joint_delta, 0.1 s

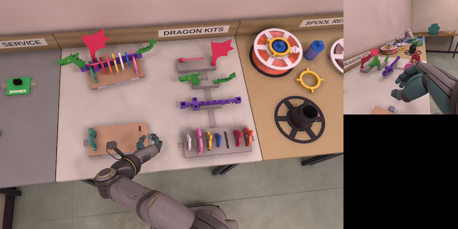R joints -25 21 25 113 111 -78 14, 455 166 141, 75 -2 -66, -2 -100 0, 15, tips 13 25 105, 18 53 106, 3 53 105. Torso joints 503. Base. Camera 213 139 981, 35 -6 -93, -11 -99 3

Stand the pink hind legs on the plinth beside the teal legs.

R564402471626471594500499t500500500i500500500 B500500500
